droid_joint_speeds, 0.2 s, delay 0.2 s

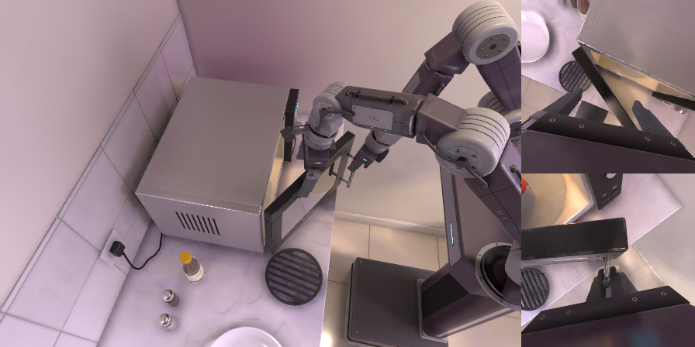R joints -14 31 136 -80 9 116, 383 -154 135, 24 -11 -97, -41 -91 0, 12. L joints -24 43 65 -6 64 38, 533 3 277, 17 4 -99, 19 -98 0, 109. Torso joints 880. Camera 510 507 1026, 15 -54 -83, -98 -21 -4

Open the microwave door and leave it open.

[0.00, 0.00, 0.00, -0.02, 0.00, 0.04, 0.60, 0.00, 0.00, 0.00, 0.00, 0.00, 0.00, 0.01, 0.000]
